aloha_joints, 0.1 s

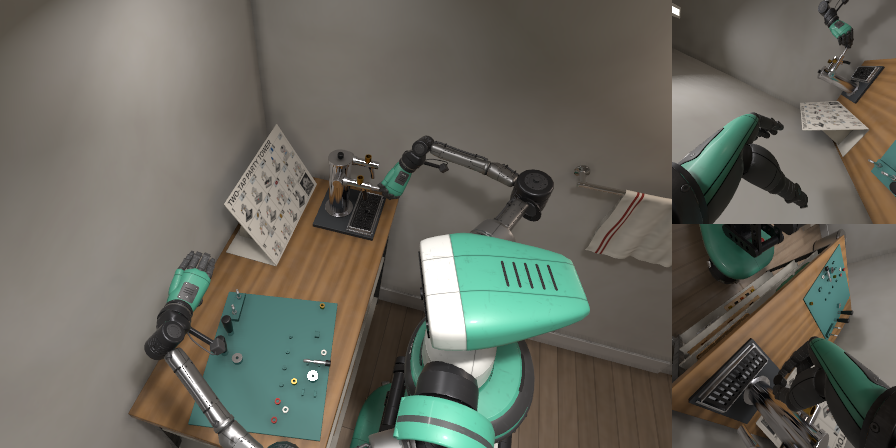R joints 83 123 -78 109 117 -67 -120, 313 -571 998, 48 -40 -78, 6 90 -42, 5, tips 15 31 124, 16 58 125, 7 45 62, -10 43 56, -22 42 51. L joints 88 30 -57 66 122 -60 -76, 642 30 1162, 42 -50 -76, 14 86 -49, 96, tips 15 12 123, 21 -106 124, 4 -106 125, -13 -107 122, -28 -104 102. Torso joints 252. Base. Camera 169 501 2084, 18 -62 -76, -95 -30 2
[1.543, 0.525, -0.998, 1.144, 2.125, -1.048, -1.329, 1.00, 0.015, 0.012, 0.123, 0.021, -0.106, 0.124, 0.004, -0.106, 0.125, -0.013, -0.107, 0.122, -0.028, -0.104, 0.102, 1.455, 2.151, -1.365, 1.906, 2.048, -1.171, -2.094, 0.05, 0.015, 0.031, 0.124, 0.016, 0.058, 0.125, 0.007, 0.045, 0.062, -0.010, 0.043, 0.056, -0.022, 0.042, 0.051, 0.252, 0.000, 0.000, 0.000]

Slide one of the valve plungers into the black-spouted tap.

[1.542, 0.526, -0.997, 1.146, 2.125, -1.047, -1.328, 1.00, 0.015, 0.012, 0.123, 0.021, -0.106, 0.124, 0.004, -0.106, 0.125, -0.013, -0.107, 0.122, -0.028, -0.104, 0.102, 1.443, 2.094, -1.347, 1.872, 2.034, -1.167, -2.068, 0.00, 0.018, 0.047, 0.119, 0.018, 0.043, 0.120, 0.007, 0.045, 0.062, -0.010, 0.042, 0.056, -0.022, 0.042, 0.051, 0.252, 0.000, 0.000, 0.000]
